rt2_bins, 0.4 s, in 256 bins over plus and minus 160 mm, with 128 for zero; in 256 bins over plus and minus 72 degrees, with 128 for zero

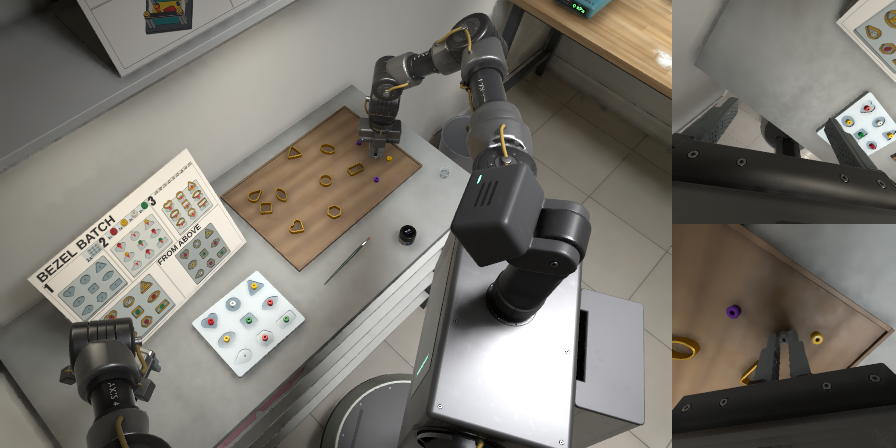R 332 -637 26, 0 0 -100, -97 -24 0, 12. L 602 193 190, 0 0 -100, 0 -100 0, 110. Base. Camera 223 358 1267, 11 -51 -86, -96 -27 4

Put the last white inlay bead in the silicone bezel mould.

0 133 147 161 128 128 128 233 128 128 128 128 128 128 0 128 128 128
